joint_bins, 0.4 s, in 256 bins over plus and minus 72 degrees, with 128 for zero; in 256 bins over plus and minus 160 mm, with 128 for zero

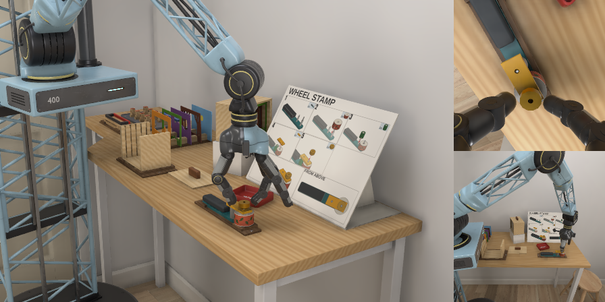R joints 13 51 29 96 -35 42 -14, 759 97 82, 0 0 -100, 67 75 0, 32, tips 0 -28 176, 30 100 174, 0 27 178, -30 101 174. Torso joints 610. Base. Camera 1678 -857 609, -68 67 -30, 70 71 0

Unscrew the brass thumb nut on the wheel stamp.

116 124 111 128 148 123 189 56 128 127 128 128 140 119 128 128 128 128 140 119 128 128 128 128
